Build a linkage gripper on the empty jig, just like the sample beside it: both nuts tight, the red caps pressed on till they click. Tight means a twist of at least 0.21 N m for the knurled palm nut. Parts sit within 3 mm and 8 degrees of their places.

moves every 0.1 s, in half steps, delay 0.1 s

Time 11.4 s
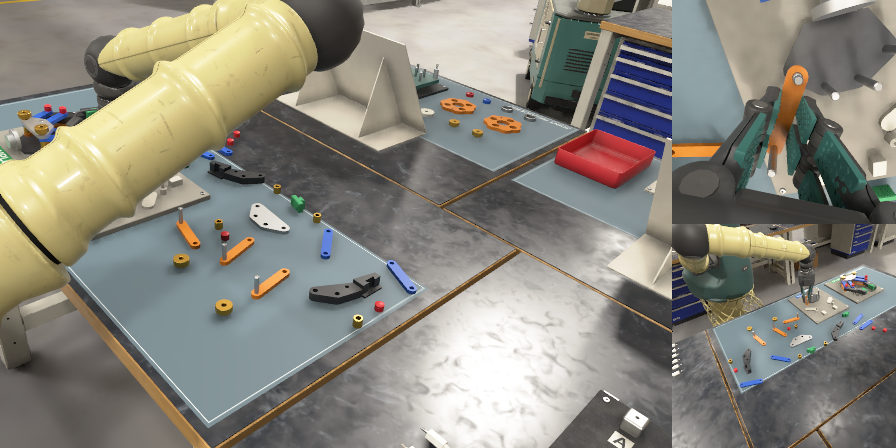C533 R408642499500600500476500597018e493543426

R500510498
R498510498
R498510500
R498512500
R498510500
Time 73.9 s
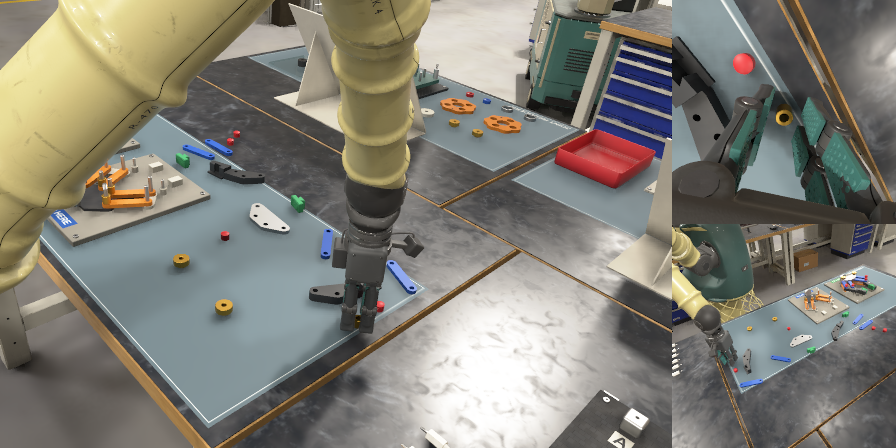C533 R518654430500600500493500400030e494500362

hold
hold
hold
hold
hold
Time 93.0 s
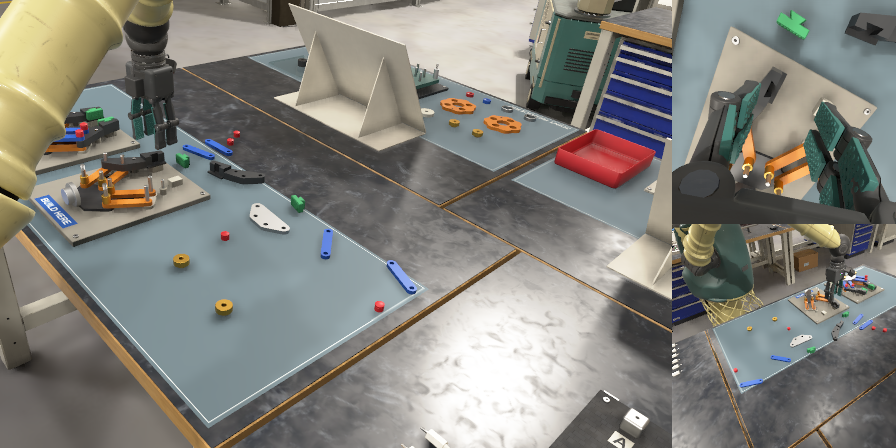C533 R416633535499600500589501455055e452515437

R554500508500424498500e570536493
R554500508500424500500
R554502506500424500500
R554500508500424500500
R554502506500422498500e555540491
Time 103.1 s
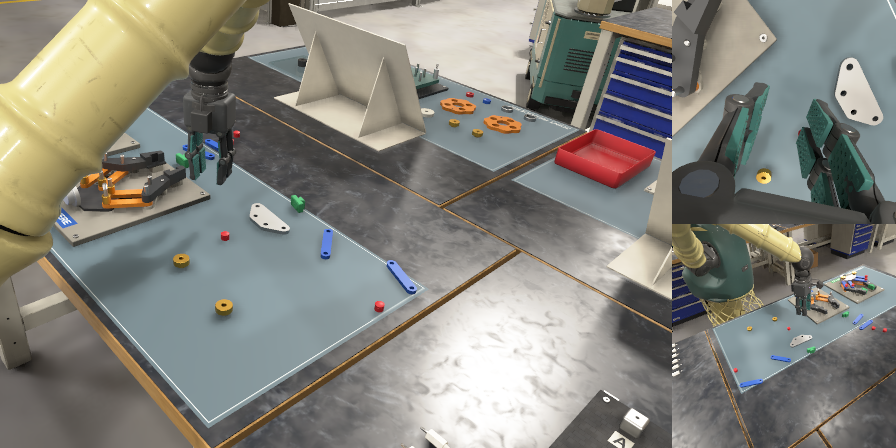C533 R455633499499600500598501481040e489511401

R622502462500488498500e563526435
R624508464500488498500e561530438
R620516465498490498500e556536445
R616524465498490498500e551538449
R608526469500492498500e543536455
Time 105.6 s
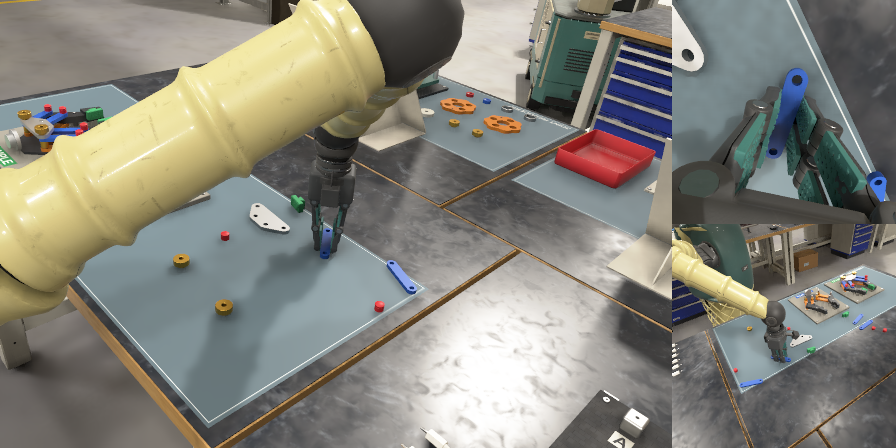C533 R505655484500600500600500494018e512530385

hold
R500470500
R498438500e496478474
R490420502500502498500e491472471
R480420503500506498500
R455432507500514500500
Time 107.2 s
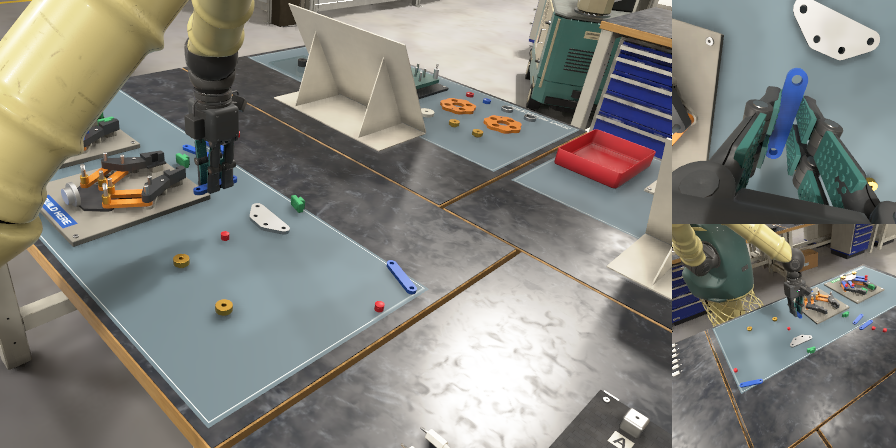C533 R445633493501600500562499421018e466497407

R374498520500552500500e388472550
R376500520500544500500
R385502518500534502500
R415508514502520502500
R447516508502508502500
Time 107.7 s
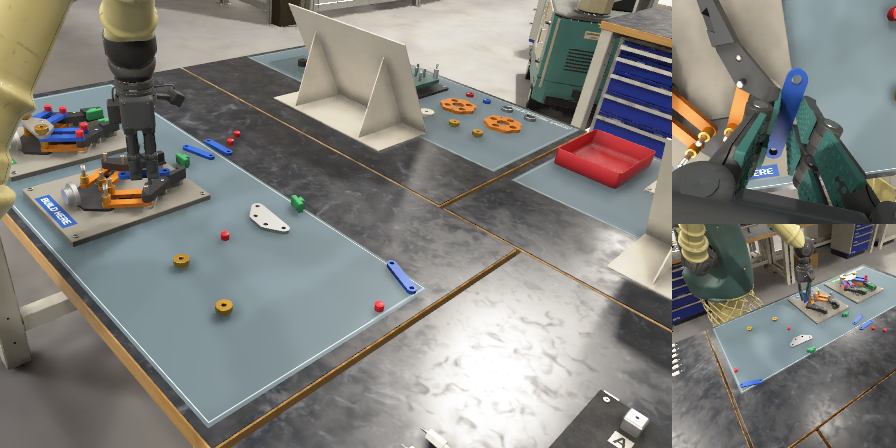C533 R412633499501600500526499403018e437491419

R476514504
R494508501e509508507
Re512506502
R500500500
hold
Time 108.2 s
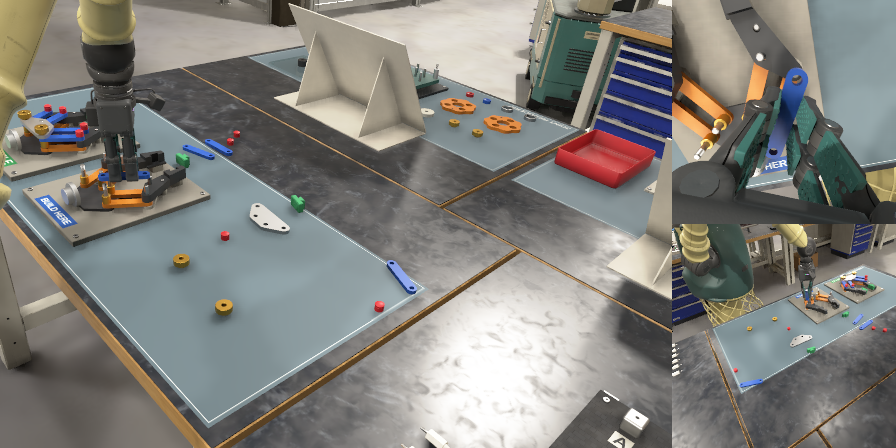C533 R407636499500600500524500403018e436492421

hold
R500500500
R500504500
R500508500500500502500
R500512500
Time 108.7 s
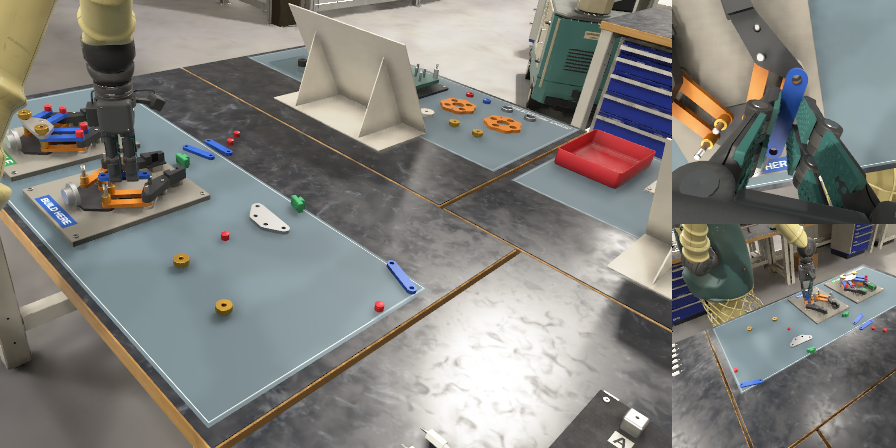C533 R407636499500600500524500403018e436493421

R500512500
R498510500
R498510498
R500512500
R500516500
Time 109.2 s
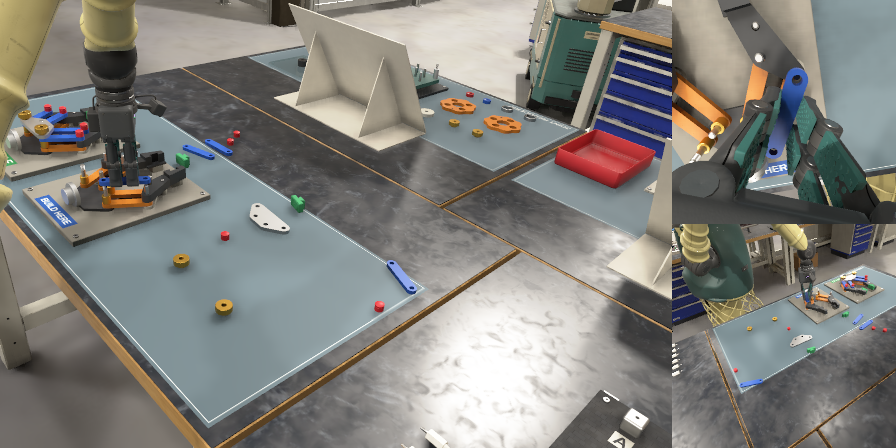C533 R407639499499600500524501403018e436494423

R498510500
R498508500
R498510500
R498512500
R500512500
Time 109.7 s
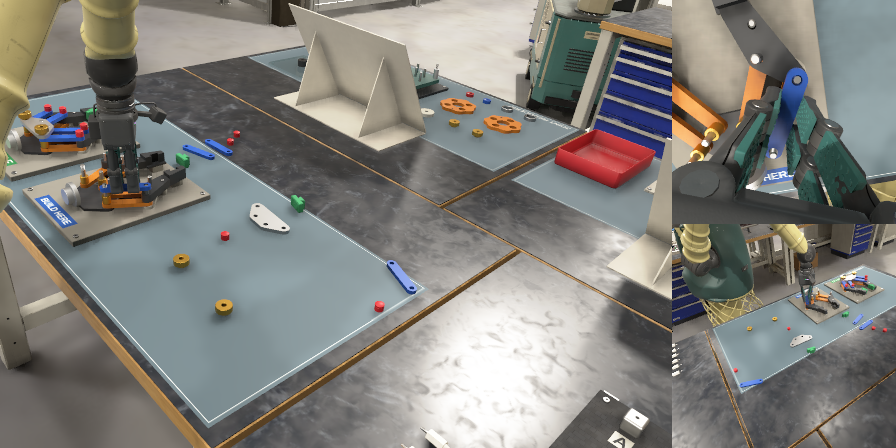C533 R407643499500600500524501403018e435496425

R498510500
R498508500
R498504500500500500510
R498502500500500500509
hold
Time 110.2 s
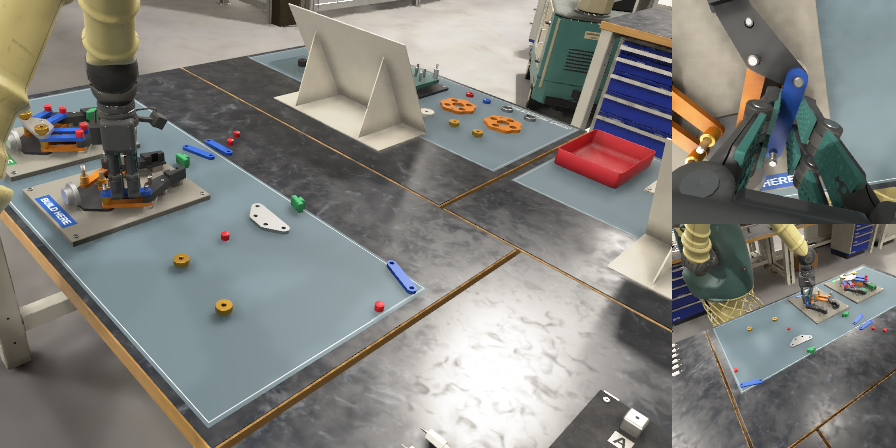C533 R407645499499600500524500403024e435496426

hold
hold
hold
R500476500
R503452504
R504444515500502500500e516486475
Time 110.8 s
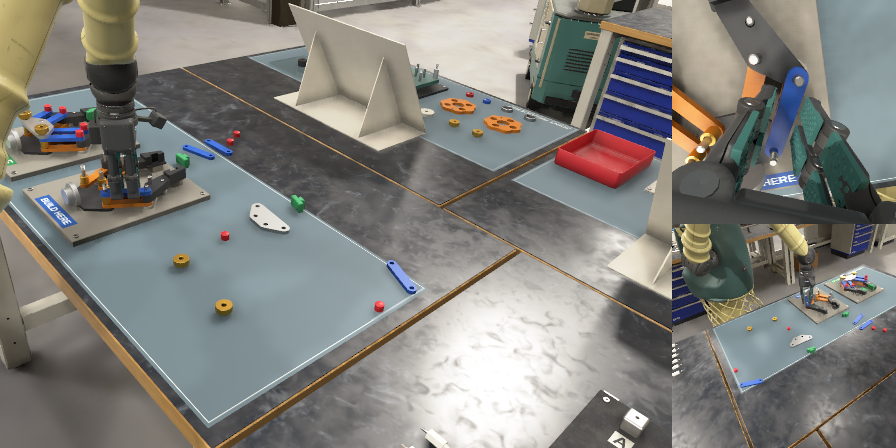C533 R407642500500600500524501403027e435494423

R510454535500506500514e517498491
R521474566500518500500e503514516
R527488591500528500500e492528540
R529496605500536500500e484540553
R534500612500540498500e479546560
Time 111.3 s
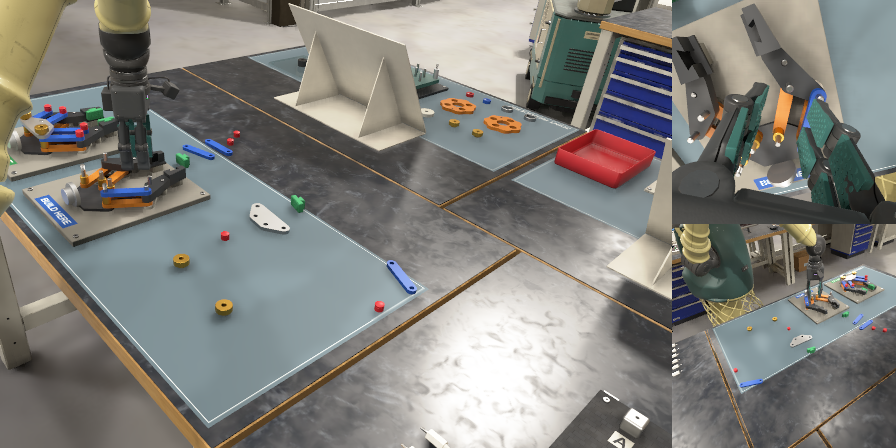C533 R411633513499600501512501401041e437497426

R536502614500542498500e478554562
R534502614502542500500e478558562
R534508614502542500500e478566564
R532514614502540498500e478576568
R532524610502538498500
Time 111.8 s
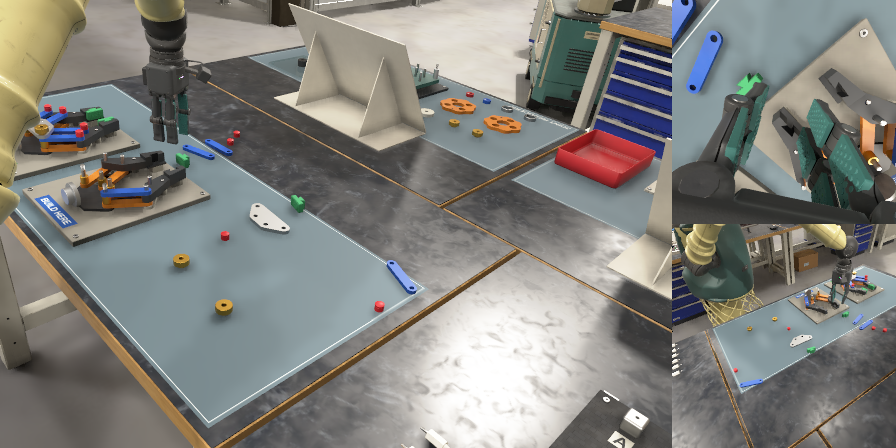C533 R422633547499600499469499405041e430517447

R528528601504532497500
R522524575504520497500
R514518548502510500500
R508508523
hold
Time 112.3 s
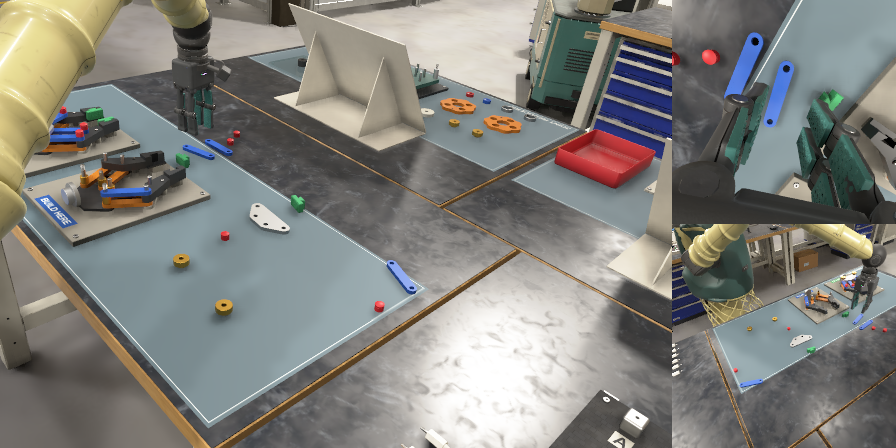C533 R428639568500600499450499414041e428534459

hold
R498500500
R500504500502500500492
R500522500
R498540500
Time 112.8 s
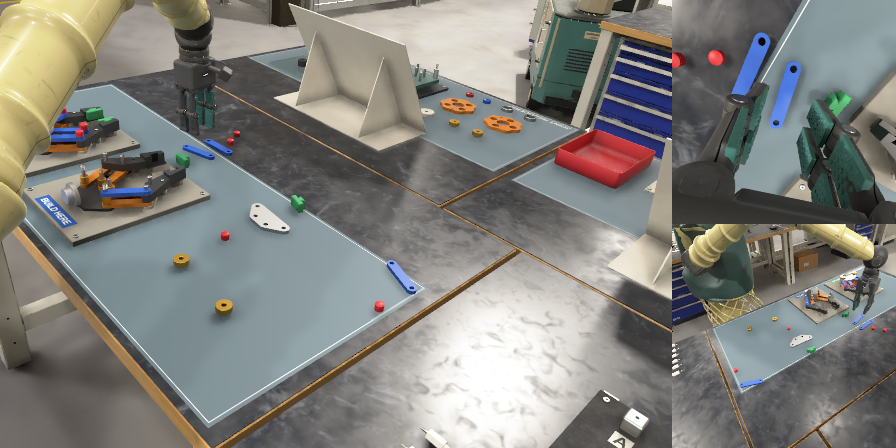C533 R428640568500600500450500413034e427535459

R498556500e504528514
R498560500500502500500e506532515
R500546500
R500528498
R498510500
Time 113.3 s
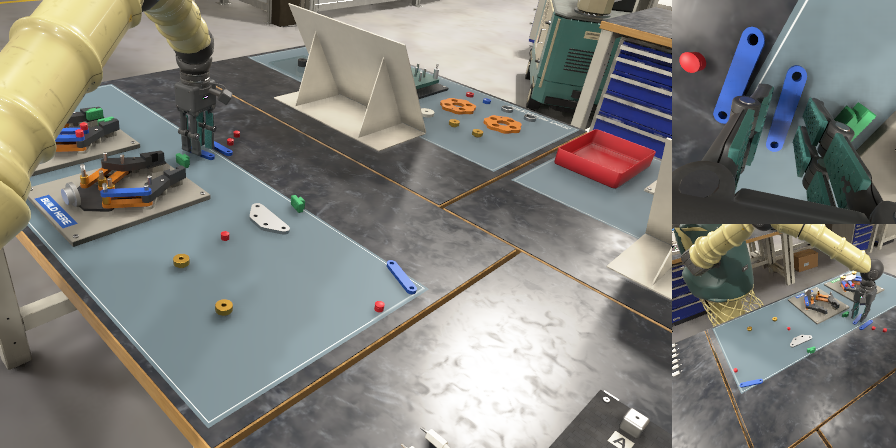C533 R428654569500600500449500414033e428541462

R498504500
hold
R500500498500500500468
hold
R500500500
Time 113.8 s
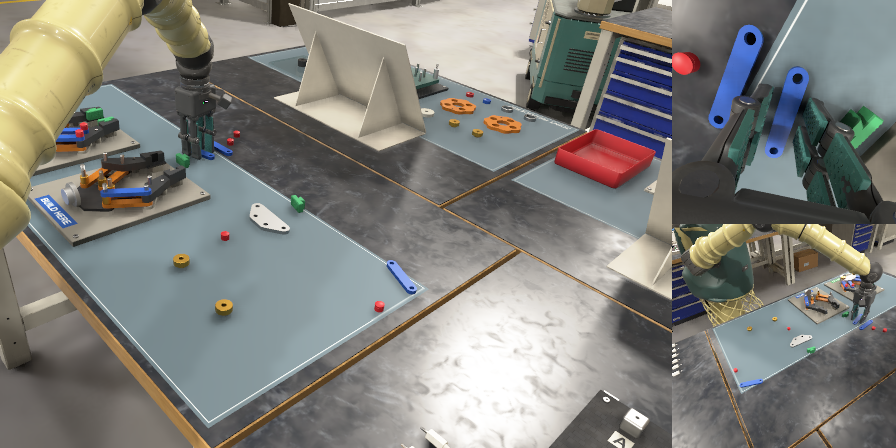C533 R428655568500600500449500414025e428542462

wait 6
R500502500
hold
hold
R500472500
R500442498
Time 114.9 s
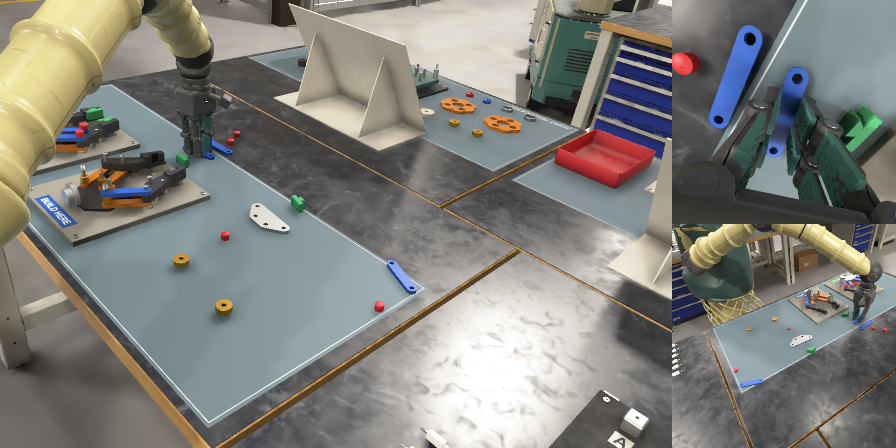C533 R428653569500600500449500414018e428541462

R499422494500498500500
R496426486498494500500
R489440471498488500500e505448471
R482456450500480500500e510436462
R474468427500470500500e513428451
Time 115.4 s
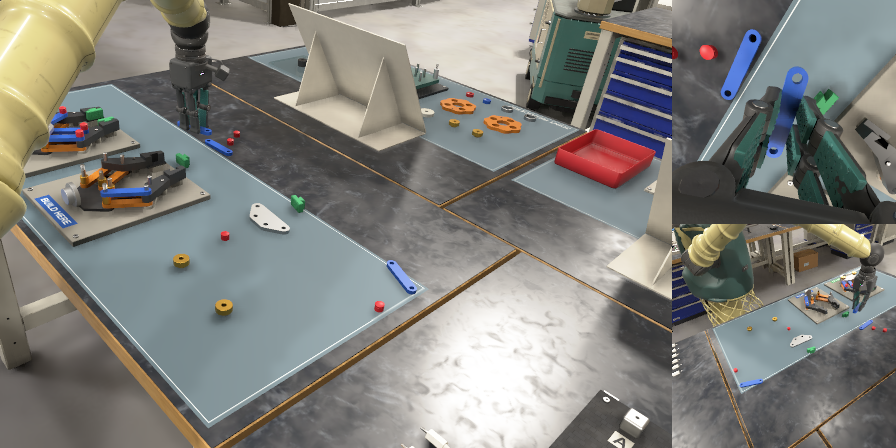C533 R426637564500600500455500411018e428530456

R467480408498464500500e516426445
R463492393498458500500e517426441
R459496385498454500500e519430438
R457498379498452500500e521436438
R457498379496452501500e521444440
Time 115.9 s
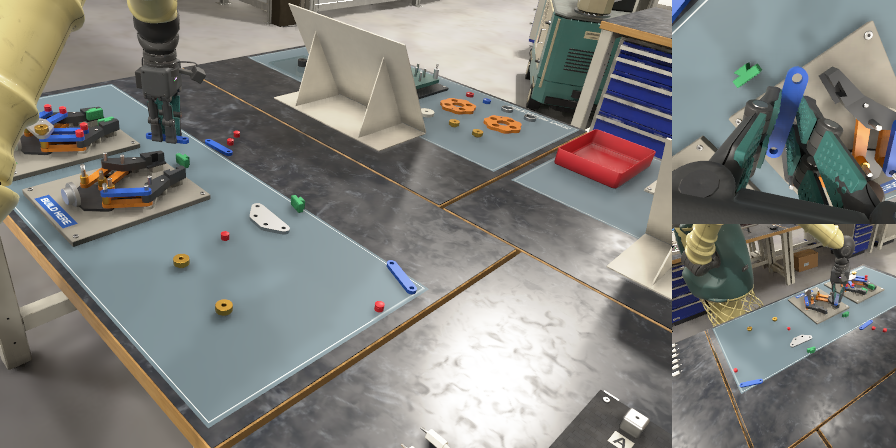C533 R416633536501600501492501400018e432509440

R459502383496456501500e518452445
R461506393498464500500e515460451
R472516424498478500500e508478472
R483524458e499496494
R494522485e499504504
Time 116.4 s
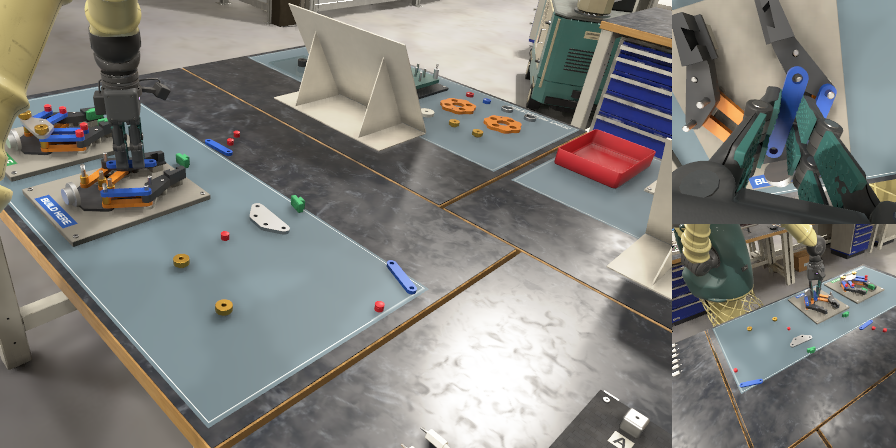C533 R406636509501600501524501403018e434497426

R499512496e501504506
Re500502502
hold
R498500500500498500500
hold
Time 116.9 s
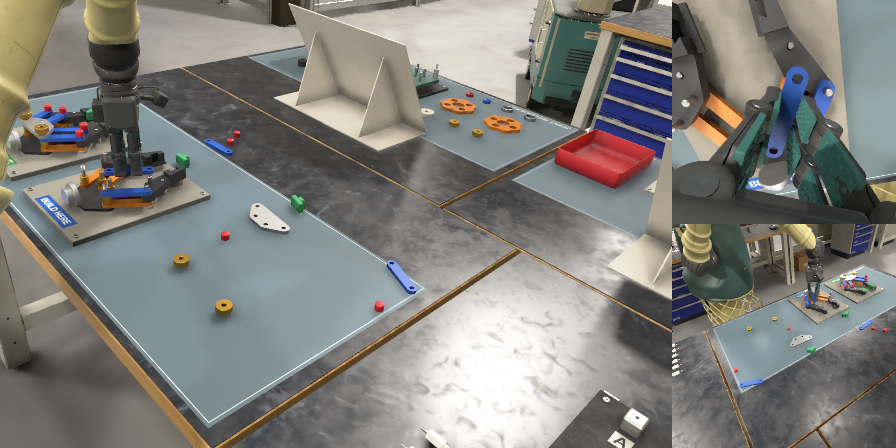C533 R406638508500600500524500403018e435497427

hold
hold
R500504500
R500508498500502502500
R500510498
R500510500
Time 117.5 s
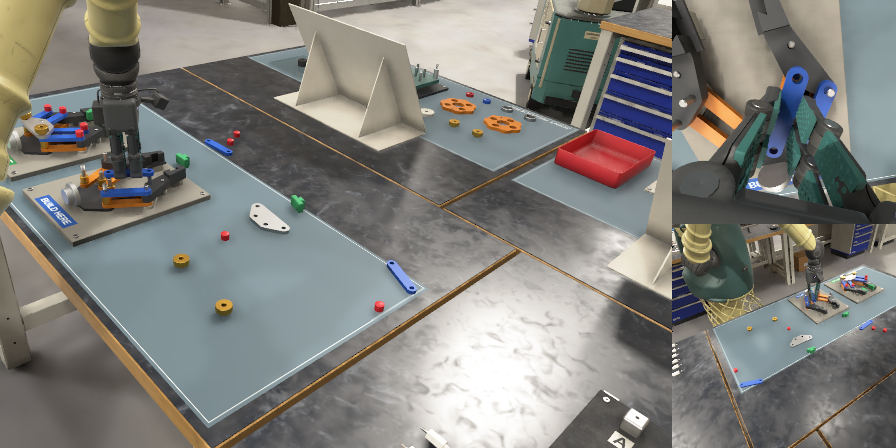C533 R406639508500600500524500403018e435498427

R498512500
R498512500
R500512500
R500510500
R500510498
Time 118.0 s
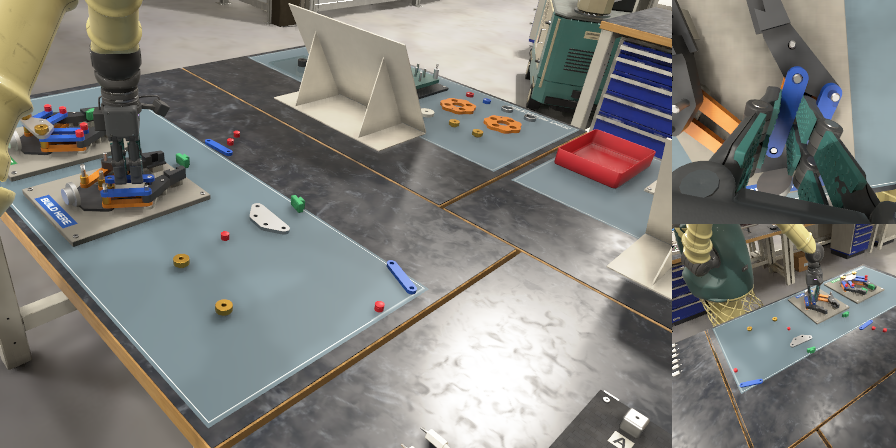C533 R406643508499600500524500403018e434499429

R500510498
R500508500
R500504500500500500510
R500502500500500500509
hold
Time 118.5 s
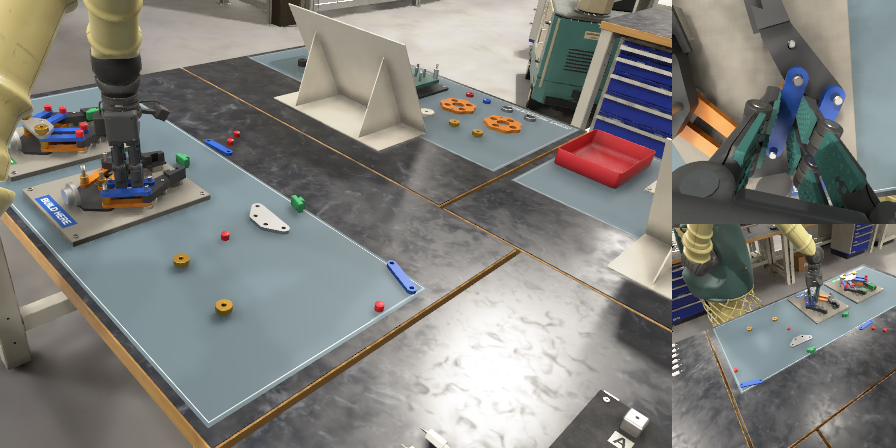C533 R406645508500600500524500403027e434500430

hold
hold
hold
R500476500
R502452500
R519444493502498500500
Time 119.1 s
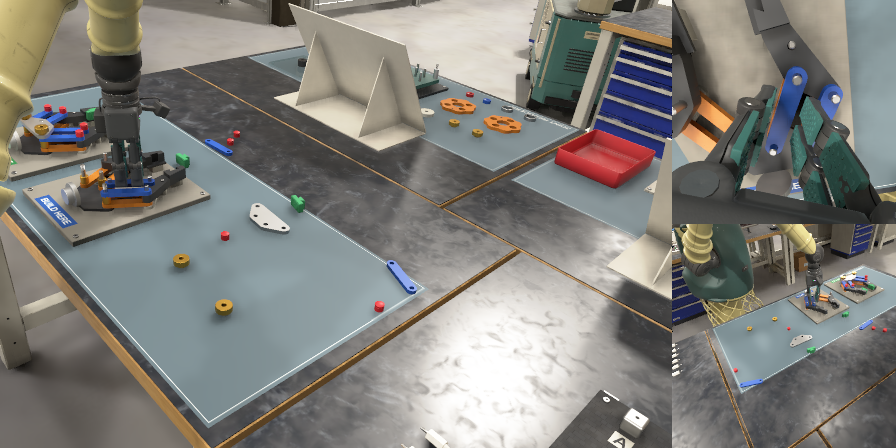C533 R407641508500600500524500403027e434499429

R542454483500494500514e540478459
R573472474498484500500e570490458
R598490468498472500500e590500455
R609498462500462500500e603510449
R611498460500454500500e609516444
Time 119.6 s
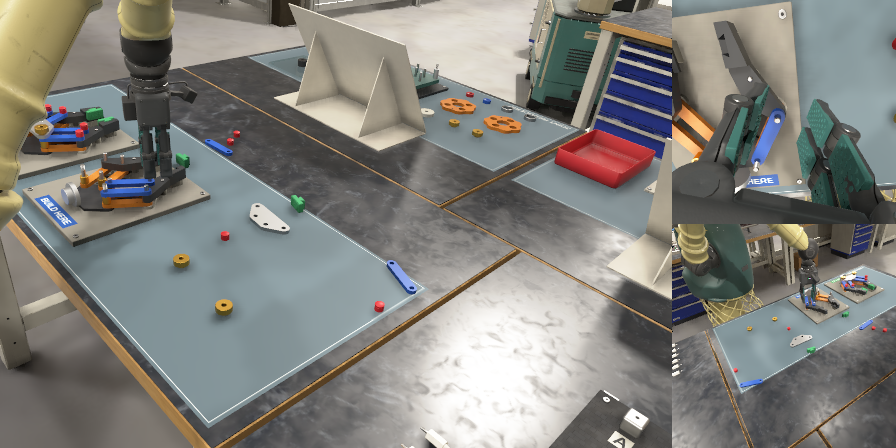C533 R428633501499600501543501410041e454496415

R611500460498452498500e604520443
R613500460498452498500e602526439
R611500462500452498500e599530434
R611500462500452500500e595534432
R613500460498452498500e590536429
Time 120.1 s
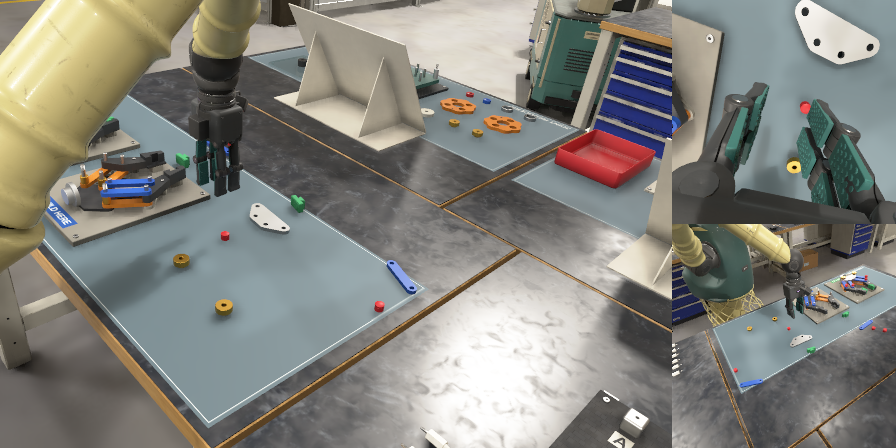C533 R459633490499600501579501439041e483503397

R613500460500450498500e584540428
R611500462500450498500e579544425
R611498462500452498500e573546426
R611498462498452498500e565548427
R611502460498452498500e560550430
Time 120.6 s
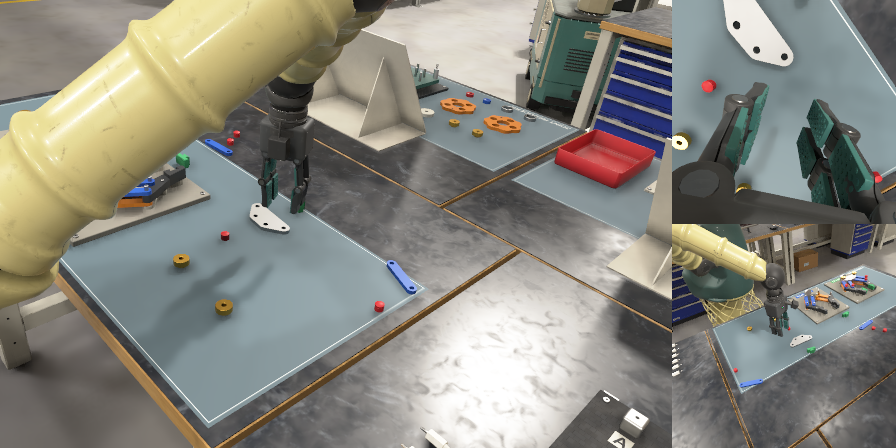C533 R490633479499600500598501481041e505516375

R611506462500452498500e554552433
R611508462500452498500e550554435
R611514462500452498500e545558442
R609518462500454498500e540556447
R608520465500462498500e533552454
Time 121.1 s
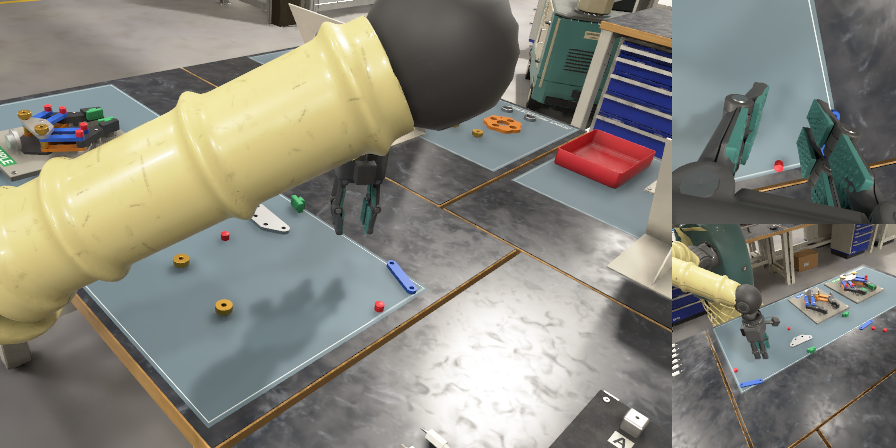C533 R521636468499600501596501527041e519533357

R600518466500474498500e525544464
R575514474498486498500e516532475
R548508484500494498500
R523502494
R508498497
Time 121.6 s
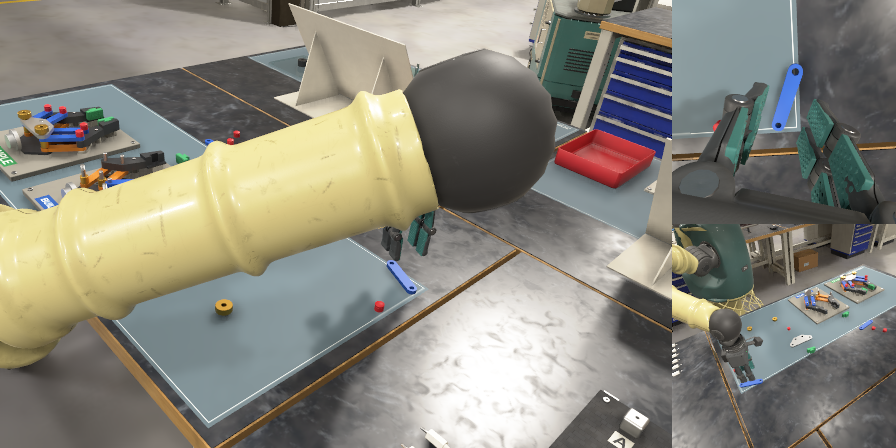C533 R539640462499600501592501539041e524541350

R498496500
hold
hold
hold
R498520500500500500492
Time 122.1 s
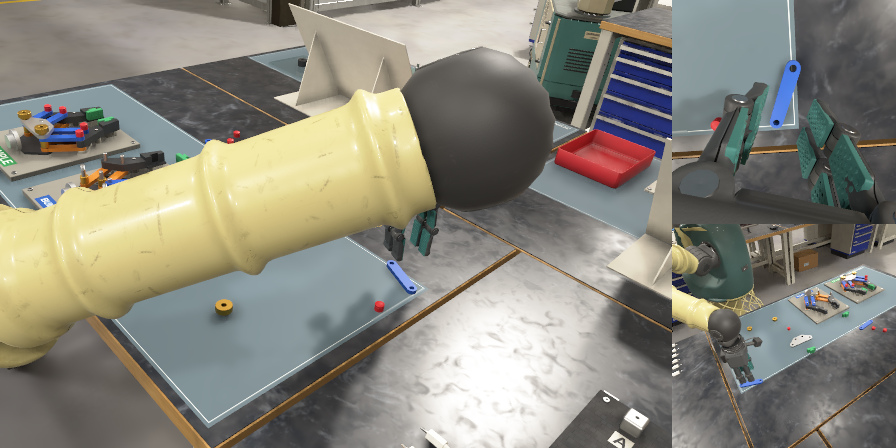C533 R539640462500600500592500539041e524540350

R498542500
R500556500e507518517
R500556500e508522515
R498542500e506516511
R498526498e503510508
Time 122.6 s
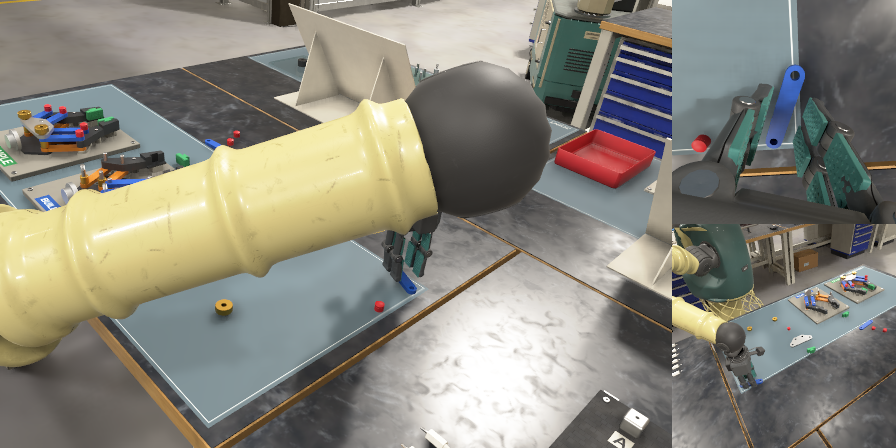C533 R539653462500600500592500539033e525545354

R498510500e503506504
hold
R498500500
R498500498500498500468
hold
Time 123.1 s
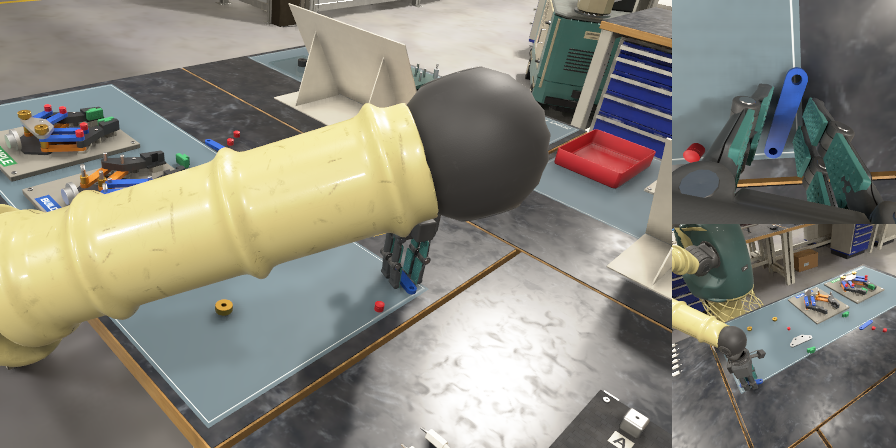C533 R539655462500600500592500540029e526545355

hold
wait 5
R498496500
hold
hold
hold
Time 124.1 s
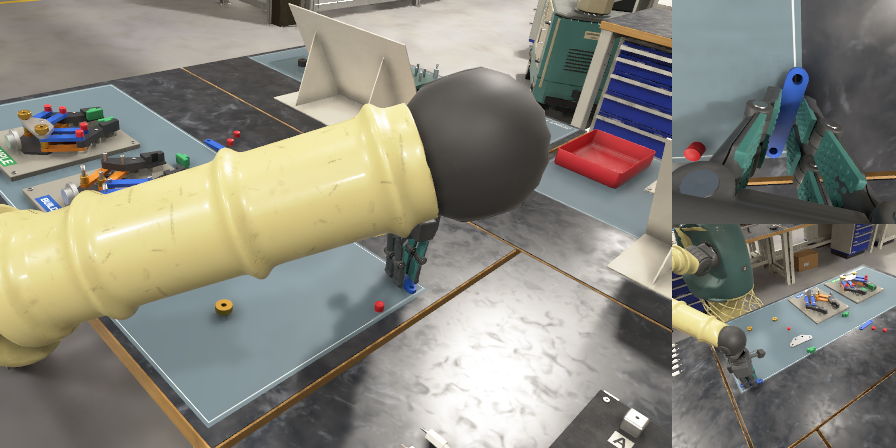C533 R539655462500600500592500540018e526545355

R498470500
R496440501
R486416504500502500500e489472483
R473412510e487468492
R443430525498506498500e480460513
